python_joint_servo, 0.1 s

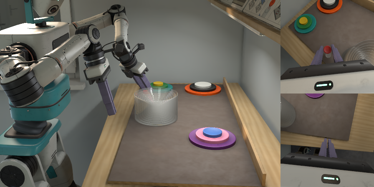R joints 91 63 -70 133 -88 100 -111, 375 -240 171, 25 0 -97, 1 -100 0, 5. L joints 111 37 -118 124 -109 92 -44, 448 249 90, 37 43 -83, 76 -65 0, 35. Torso joints 384. Base. Camera 597 -1339 603, -11 94 -32, 99 11 -2
right.servo_j([1.592, 1.105, -1.214, 2.329, -1.539, 1.747, -1.940])
right.gripper.move(0.005)
left.servo_j([1.936, 0.644, -2.059, 2.168, -1.905, 1.614, -0.775])
left.gripper.move(0.035)
torso.move(0.384)
base.move(0.000, 0.000, 0.000)

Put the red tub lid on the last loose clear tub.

right.servo_j([1.592, 1.105, -1.213, 2.330, -1.538, 1.747, -1.940])
right.gripper.move(0.008)
left.servo_j([1.919, 0.601, -2.045, 2.192, -1.881, 1.641, -0.686])
left.gripper.move(0.026)
